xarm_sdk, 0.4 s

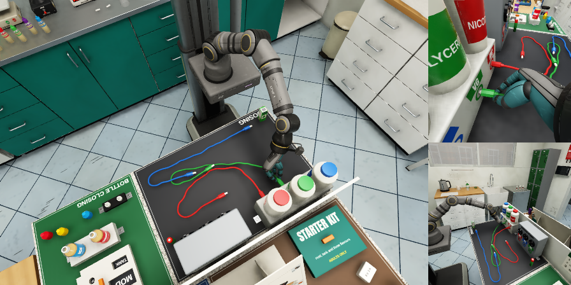R 677 -50 52, 60 17 -78, -9 -96 -27, 0, tips 10 35 103, 14 48 106, 6 36 60. Base. Camera 840 -330 899, -43 14 -89, 43 90 -6
arm.set_servo_cartesian([677.2, -49.7, 51.8, -160.6, -34.3, -16.5])
arm.set_gripper_position(0)
arm.move_thumb(9.9, 34.5, 102.8)
arm.move_index(13.6, 47.7, 105.7)
arm.move_middle(5.5, 36.5, 59.6)
base.move(0.0, 0.0, 0.0)

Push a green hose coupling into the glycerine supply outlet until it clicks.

arm.set_servo_cartesian([694.5, -39.9, 52.8, -160.1, -34.9, -16.2])
arm.move_thumb(15.7, 53.6, 93.6)
arm.move_index(17.9, 23.1, 92.9)
arm.move_middle(5.5, 36.5, 56.0)
base.move(0.1, 0.0, 0.0)
